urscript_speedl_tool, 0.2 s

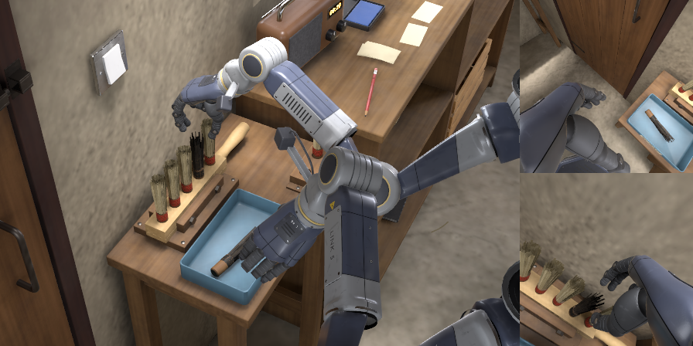R -120 1074 1200, -8 100 3, -92 -9 39, 43, tips 15 18 124, 24 76 125, 6 76 125, -10 40 66, -21 39 59. L 25 978 841, -1 81 58, 76 -37 53, 96, tips 15 12 123, 21 -106 124, 4 -106 125, -13 -107 122, -28 -104 102. Camera 1264, 0 71 71, 100 0 0

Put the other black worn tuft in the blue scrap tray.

speedl(in_tool([-0.001, 0.019, 0.081, 0.36, 0.00, 0.00]), a=5) # right
rq_move(153) # right
set_thumb([0.000, 0.020, 0.000]) # right
set_index([0.000, -0.021, 0.000]) # right
set_middle([0.000, -0.020, 0.000]) # right
set_ring([0.000, 0.000, 0.000]) # right
set_little([0.000, 0.000, 0.000]) # right
speedl(in_tool([0.000, 0.000, 0.000, 0.00, 0.00, 0.00]), a=5) # left
rq_move(0) # left
set_thumb([0.000, 0.000, 0.000]) # left
set_index([0.000, 0.000, 0.000]) # left
set_middle([0.000, 0.000, 0.000]) # left
set_ring([0.000, 0.000, 0.000]) # left
set_little([0.000, 0.000, 0.000]) # left
